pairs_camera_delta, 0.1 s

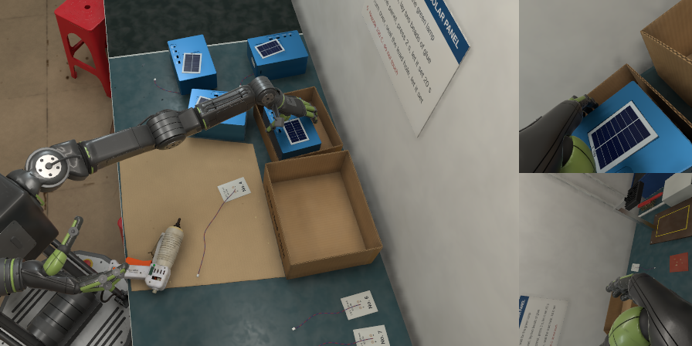R -292 133 887, 69 -66 29, 67 74 9, 96, tips 15 -12 123, 21 106 124, 4 106 126, -13 107 122, -28 103 103. L 103 -148 1563, -5 51 86, -95 24 -19, 96, tips 14 32 111, 21 -124 112, 4 -124 113, -13 -125 109, -29 -121 89. Camera 2083, 4 -49 -87

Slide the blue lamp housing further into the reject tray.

R: position x=+0 y=+0 z=+0 thumb thumb_x=+0 thumb_y=+0 thumb_z=+0 index index_x=+0 index_y=+0 index_z=+0 middle middle_x=+0 middle_y=+0 middle_z=+0 ring ring_x=+0 ring_y=+0 ring_z=+0 little little_x=+0 little_y=+1 little_z=-1 | L: position x=+2 y=-2 z=-2 rotation rx=+0.3 ry=+1.2 rz=-0.7 thumb thumb_x=+0 thumb_y=-1 thumb_z=+0 index index_x=+0 index_y=+1 index_z=+1 middle middle_x=+0 middle_y=+0 middle_z=+0 ring ring_x=+0 ring_y=-1 ring_z=+0 little little_x=+0 little_y=+0 little_z=+0
